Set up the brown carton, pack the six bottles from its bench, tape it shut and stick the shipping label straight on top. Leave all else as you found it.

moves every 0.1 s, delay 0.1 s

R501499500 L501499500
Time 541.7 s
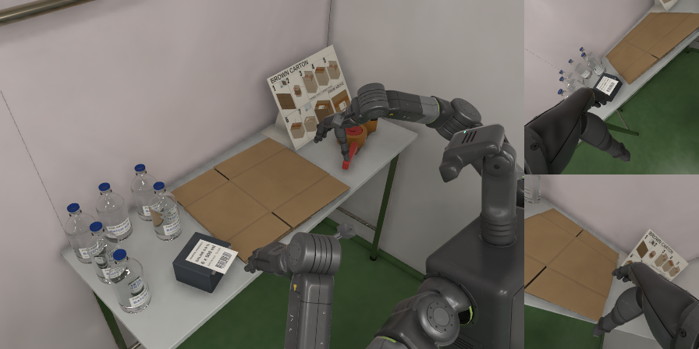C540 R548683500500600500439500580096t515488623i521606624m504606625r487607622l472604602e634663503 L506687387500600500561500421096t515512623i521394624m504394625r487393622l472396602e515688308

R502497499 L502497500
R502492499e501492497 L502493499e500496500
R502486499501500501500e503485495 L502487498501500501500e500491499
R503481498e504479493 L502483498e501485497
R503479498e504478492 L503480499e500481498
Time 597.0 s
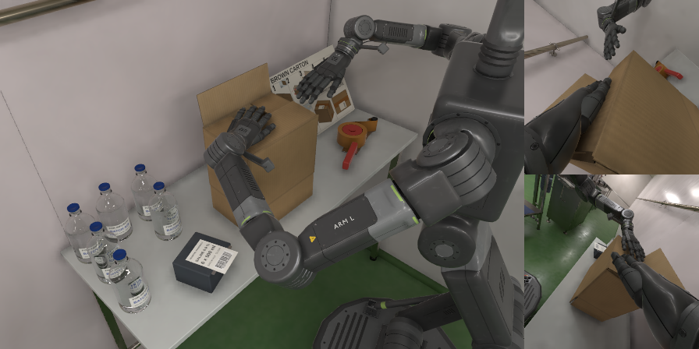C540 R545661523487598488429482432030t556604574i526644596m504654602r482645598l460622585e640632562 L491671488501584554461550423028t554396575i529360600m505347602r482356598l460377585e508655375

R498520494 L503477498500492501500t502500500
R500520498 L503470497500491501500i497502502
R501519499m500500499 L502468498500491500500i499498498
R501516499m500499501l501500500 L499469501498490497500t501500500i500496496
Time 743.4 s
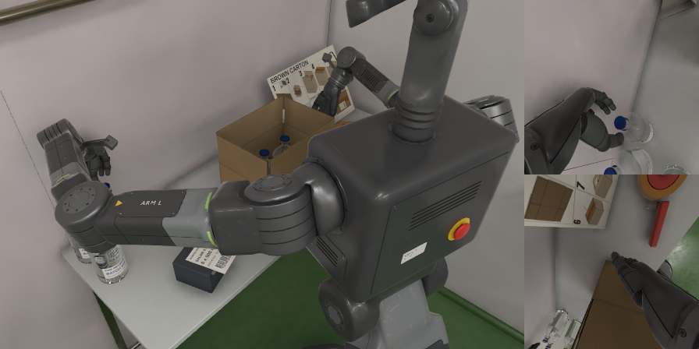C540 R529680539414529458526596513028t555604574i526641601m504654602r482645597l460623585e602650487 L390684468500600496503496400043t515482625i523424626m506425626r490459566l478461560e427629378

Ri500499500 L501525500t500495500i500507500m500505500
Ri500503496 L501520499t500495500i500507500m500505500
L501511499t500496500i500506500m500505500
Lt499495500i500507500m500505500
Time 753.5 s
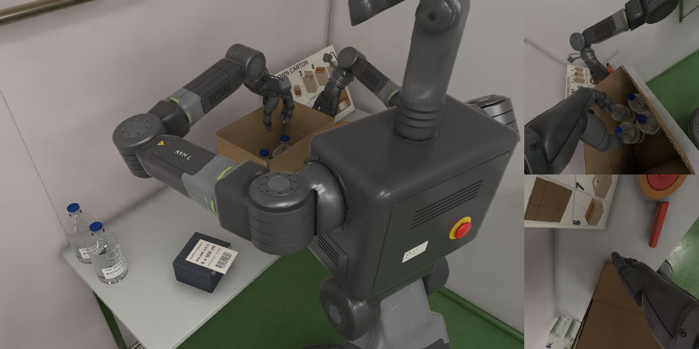C540 R530680540414529458526596513028t555604574i526641601m504654602r482645597l460623585e602650487 L502649487496600496437494423048t515485624i524422625m506422626r490460566l479461560e438613409

Ri500499500 L432487475498489503500
L433495472498490503500
Ri500503496 L433501470498491502500e479499453
L434508468498492502500e481501449
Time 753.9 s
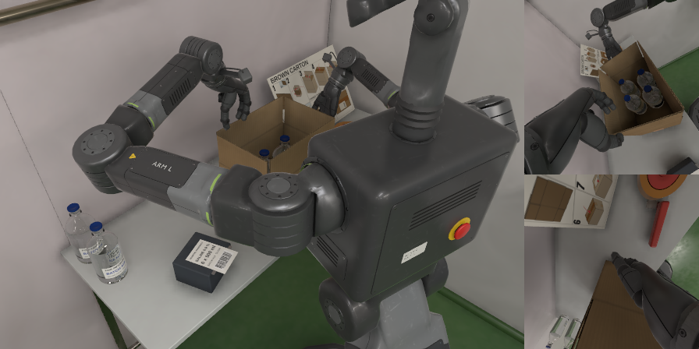C540 R530680539414529458526596513027t555604574i526638604m504654602r482645597l460623585e602650487 L473645476493599493450490414048t515485624i524422625m506422626r490460566l479461560e428612390

L435512466499492502500
Ri501504495 L437517465499493502500
L438517465500493503500
L439521465499493502500
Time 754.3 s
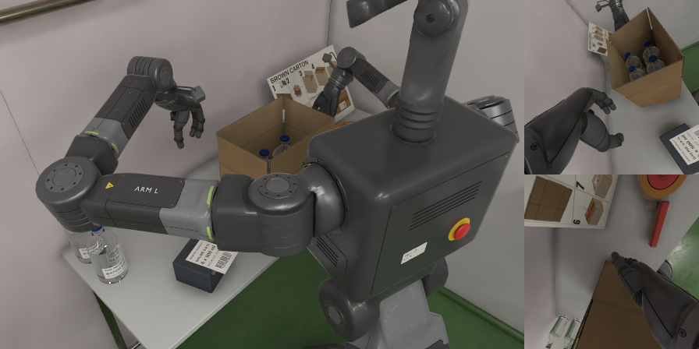C540 R530680539414529458526596513028t555604574i526640601m504654602r482645597l460623585e602650487 L446651462491599491460488409048t515485624i524422625m506422626r490460566l479461560e423615369

L440522464499494502500
Ri500499500 L442523464500494502500e501502461
Ri500503496 L441525463500494502500e502500465
L443525464500494502500e503501471
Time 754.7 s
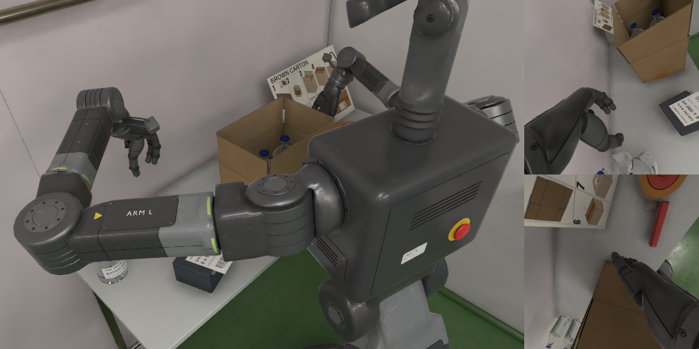C540 R529680539414529458526596513027t555604574i526639602m504654602r482645597l460623585e602650487 L420660447490599490469487406048t515485624i524422625m506422626r490460566l479461560e423616352

L445527464500495502500e503502477
L453527469500495502500e503504484
Ri500499500 L466531477e502506492
Ri500503496 L480528487500498501500
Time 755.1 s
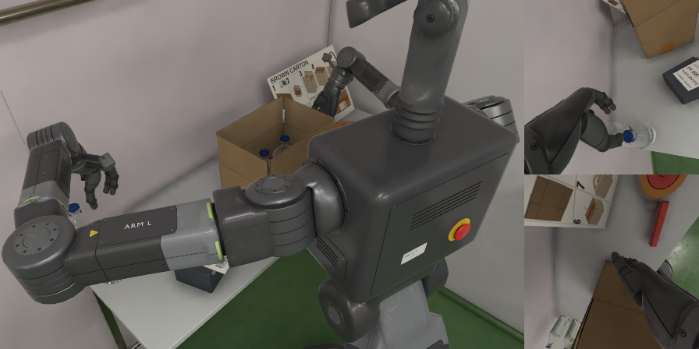C540 R529680539414529458526596513028t555604574i526641601m504654602r482645597l460623585e602650487 L399672434489599489476486404048t515485624i524422625m506422626r490460566l479461560e424618345

L492521495
L500512499
hold
hold
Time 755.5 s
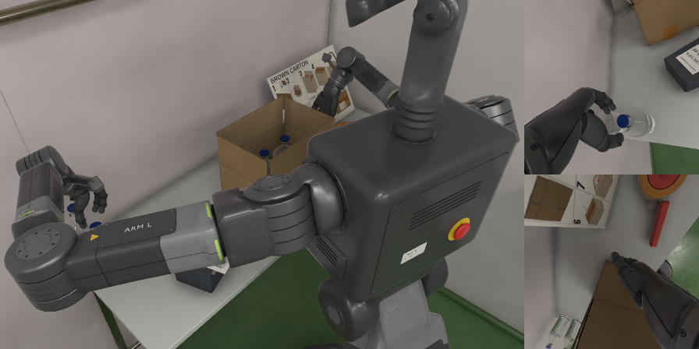C540 R529680539414529458526596513028t555604574i526641600m504654602r482645597l460623585e602650487 L395681431488599489477486404048t515485624i524422625m506422626r490460566l479461560e424619345

Ri500499500
Ri501503496
L501499500
L501500500t500497500i500503500m500503500
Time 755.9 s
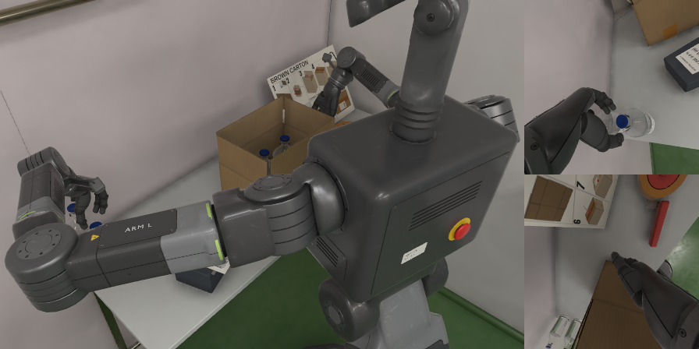C540 R529680539414529458526596513028t555604574i526640602m504654602r482645597l460623585e602650487 L395681431488599489477486404048t515485624i524422625m506422626r490460566l479461560e424619345

Ri500503496 L501506499t500495500i500505500m500506500
L502513498i500505500
Ri500499500 L502521497t500496500i500505500m500506500
Ri500503496 L501525498t500496500i500505500m500506500
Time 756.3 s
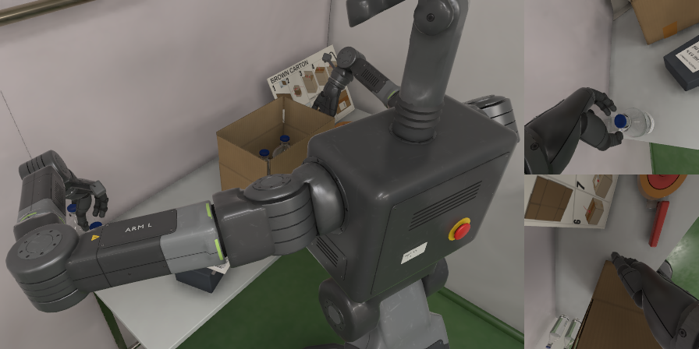C540 R529680539414529458526596513028t555604574i526641601m504654602r482645597l460623585e602650487 L395685431488599489477486404038t515480624i524427625m506428626r490460566l479461560e424621345

L501520499t500496500i500505500m500506500
L501511499t500496500i500505500m500506500
Lt500496500i500505500m500506500
L501500499t500496500i500501500m500501500
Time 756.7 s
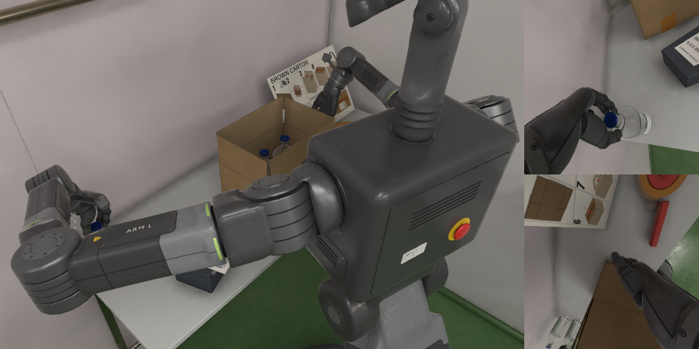C540 R529680539414529458526596513028t555604574i526641600m504654602r482645597l460623585e602650487 L395692431488599489477486404027t515475624i524432626m506435626r490460566l479461560e425622346

Ri500499500 Lt500496500
Ri501503496 Lt500495499i500505499m500505498
Lt501486496i499512497m500511496r500500498l500499498
Lt502477492i498516495m500516494r500500497l501500497
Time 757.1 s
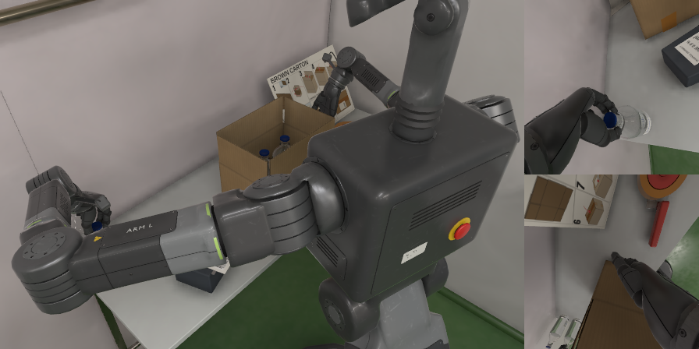C540 R529680539414529458526596513028t555604574i526640602m504654602r482645597l460623585e602650487 L395692431488599489477486404023t515473624i524434626m506436626r490460566l479461560e425623346

Lt503473490i497515495m500515493l501500497
Ri500499500 Lt503473490i497516495r500500497l501499497
Lm499515494r500500497l501500498
Ri500503496 Lr500500497l500500498
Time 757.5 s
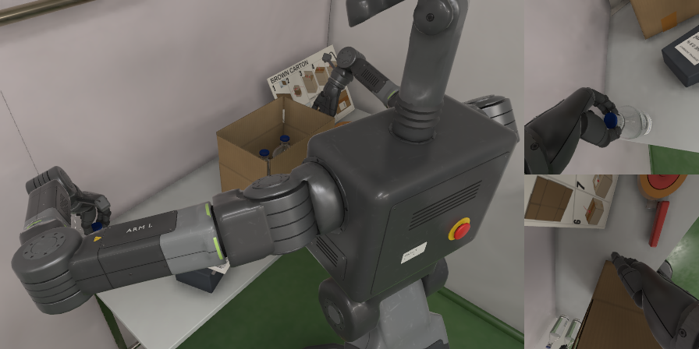C540 R529680539414529458526596513027t555604574i526639602m504654602r482645597l460623585e602650487 L395693431488599489477487404020t515472624i524435625m507438625r491460562l479460556e425623346

Lr500500497l500500498
hold
L502498499t503473490r499499498l500499498
L502494499
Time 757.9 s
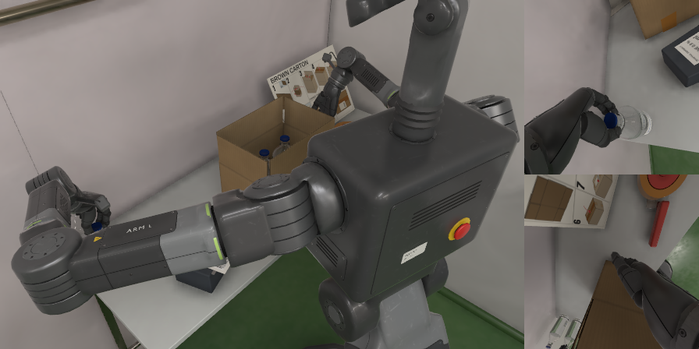C540 R529680539414529458526596513028t555604574i526640601m504654602r482645597l460623585e602650487 L395693431488599489477487404020t515472624i524435626m506438626r491460559l479460553e425622346

L501487499499501500500
L501470500500504500500r500499499l500499499
L503453502500507500500
L511440506500509500500
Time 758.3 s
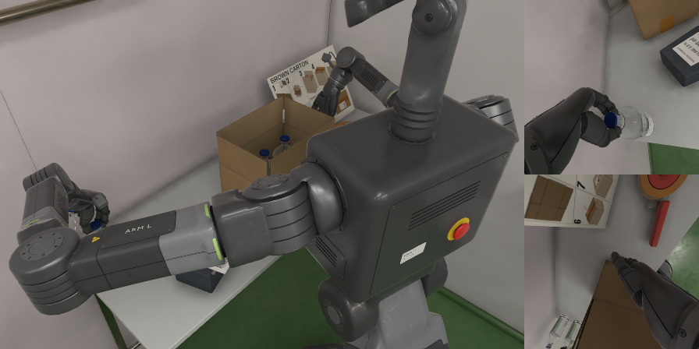C540 R529680539414529458526596513028t555604574i526640601m504654602r482645597l460623585e602650487 L395686430488599489473486405020t516472624i524435626m506438626r490459557l478459552e424620345

L519438510500511500500m499514493r500499499
L530442518500511500500e497488511
L540448524500510500500e497489515
L547452528500509500500e497492520
